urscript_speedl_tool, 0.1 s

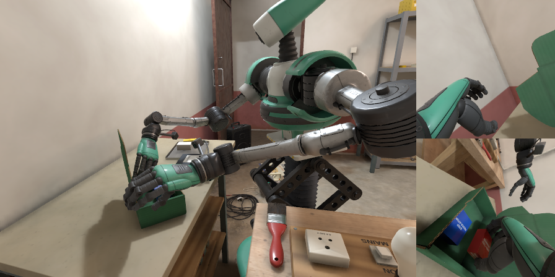R -257 368 728, -45 87 -21, 43 1 -90, 56, tips 15 11 124, 21 82 125, 4 81 126, -12 75 122, -28 90 109. L -168 290 448, -69 71 -14, 57 65 51, 62, tips 15 -8 124, 21 -85 125, 3 -85 125, -12 -86 121, -28 -88 109. Base. Camera 456, -2 31 95, 100 6 0

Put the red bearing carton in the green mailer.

speedl(in_tool([0.070, -0.003, 0.116, 0.00, 0.00, 0.00]), a=5) # right
rq_move(147) # right
set_thumb([0.000, 0.000, 0.000]) # right
set_index([0.000, 0.000, 0.000]) # right
set_middle([0.000, 0.000, 0.000]) # right
set_ring([0.000, 0.000, 0.000]) # right
set_little([0.000, 0.000, 0.000]) # right
speedl(in_tool([0.000, 0.000, 0.000, 0.00, 0.00, 0.00]), a=5) # left
rq_move(89) # left
set_thumb([0.000, 0.000, 0.000]) # left
set_index([0.000, 0.000, 0.000]) # left
set_middle([0.000, 0.000, 0.000]) # left
set_ring([0.000, 0.000, 0.000]) # left
set_little([0.000, 0.000, 0.000]) # left
set_base([0.000, 0.000, 0.00])
